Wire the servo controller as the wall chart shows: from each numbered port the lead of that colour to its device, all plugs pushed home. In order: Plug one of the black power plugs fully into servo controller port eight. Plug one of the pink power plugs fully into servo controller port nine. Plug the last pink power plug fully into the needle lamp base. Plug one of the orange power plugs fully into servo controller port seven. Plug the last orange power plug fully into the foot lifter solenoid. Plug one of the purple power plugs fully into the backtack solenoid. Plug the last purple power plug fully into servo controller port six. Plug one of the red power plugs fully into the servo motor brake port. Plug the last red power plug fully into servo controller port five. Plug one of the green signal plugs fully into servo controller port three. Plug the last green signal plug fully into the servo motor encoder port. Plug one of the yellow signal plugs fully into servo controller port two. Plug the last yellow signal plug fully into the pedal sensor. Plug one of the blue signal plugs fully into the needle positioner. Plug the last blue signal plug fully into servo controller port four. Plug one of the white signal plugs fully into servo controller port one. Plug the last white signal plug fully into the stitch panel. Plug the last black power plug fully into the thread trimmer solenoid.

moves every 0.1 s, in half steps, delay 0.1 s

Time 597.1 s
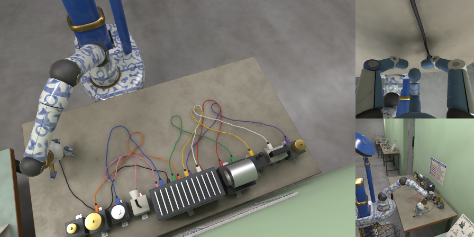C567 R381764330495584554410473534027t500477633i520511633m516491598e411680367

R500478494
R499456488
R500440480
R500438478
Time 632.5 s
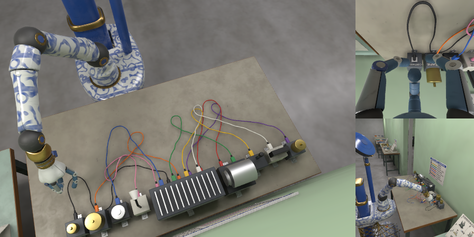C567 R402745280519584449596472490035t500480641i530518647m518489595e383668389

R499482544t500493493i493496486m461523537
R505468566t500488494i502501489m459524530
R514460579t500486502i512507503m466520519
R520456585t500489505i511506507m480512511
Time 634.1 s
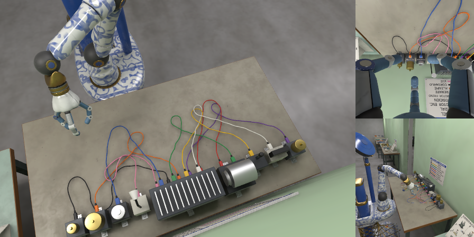C567 R414716333518584448596473489061t500462640i533519640m467519640e447659434

hold
hold
hold
hold
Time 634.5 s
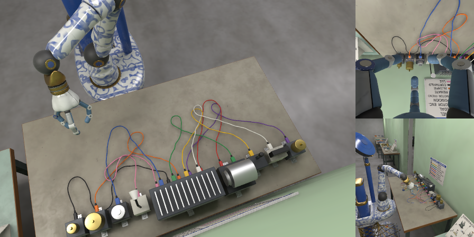C567 R414716334518584449596473490061t500462640i533519640m467519640e446659434

hold
hold
hold
hold
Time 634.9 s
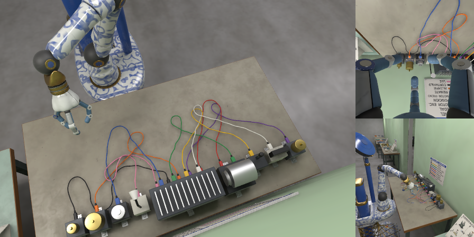C567 R414716334518584449596473490061t500462640i533519640m467519640e446659434

hold
hold
hold
hold
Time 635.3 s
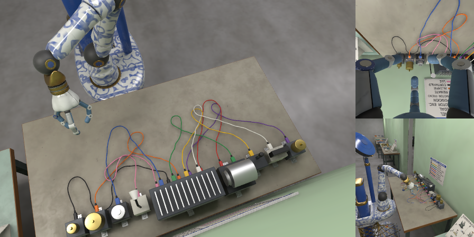C567 R414716334518584449596473490061t500462640i533519640m467519640e446659434

done
